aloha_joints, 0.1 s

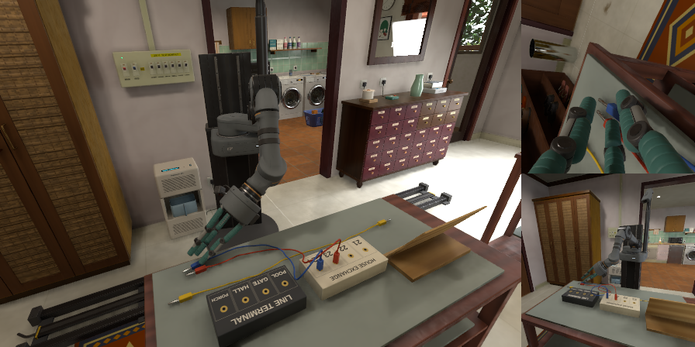R joints -49 55 59 94 -108 52 -19, 651 -148 44, 29 -74 -61, -91 -3 -40, 27. Torso joints 595. Base. Camera 1175 -51 521, -89 13 -44, 17 98 -4
[-0.848, 0.967, 1.024, 1.634, -1.885, 0.904, -0.331, 0.21, 0.595, 0.000, 0.000, 0.000]

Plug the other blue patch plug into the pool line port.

[-0.847, 0.970, 1.042, 1.631, -1.892, 0.905, -0.321, 0.21, 0.594, 0.000, 0.000, 0.000]
